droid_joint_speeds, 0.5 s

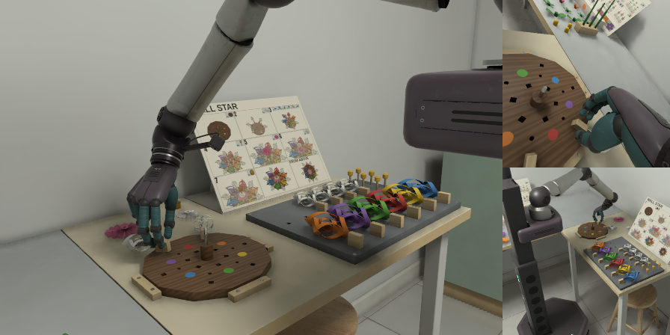R joints -20 83 -10 51 -129 -67 48, 570 252 32, 0 0 -100, -50 86 0, 24, tips 15 27 124, 24 67 125, 7 67 125, -10 40 59, -22 39 54. Torso joints 836. Base. Camera -92 581 339, 74 -62 -24, -65 -76 -3

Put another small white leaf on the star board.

[0.18, -0.34, -0.03, 0.49, 0.03, 0.06, -0.18, 0.75, 0.000, 0.000, 0.000, 0.000, 0.000, 0.000, 0.000, -0.004, 0.001, 0.000, -0.002, 0.004, 0.001, 0.000, 0.008, 0.000, 0.000, 0.000, 0.000]
